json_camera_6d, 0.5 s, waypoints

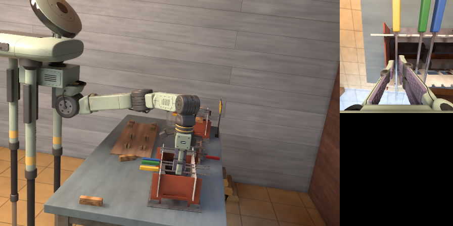R 33 206 1246, -12 96 27, 2 -26 96, 11. Base. Camera 659, 11 -96 -26
{"arm": {"position": [0.033, 0.206, 1.246], "rotation": [-0.993, -0.117, -0.010, 0.021, -0.264, 0.964], "gripper": 0.011}, "base": [0.000, 0.000, 0.000]}

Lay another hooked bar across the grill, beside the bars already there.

{"arm": {"position": [0.038, 0.176, 1.253], "rotation": [-0.992, -0.101, -0.069, -0.040, -0.271, 0.962], "gripper": 0.011}, "base": [0.000, 0.000, 0.000]}
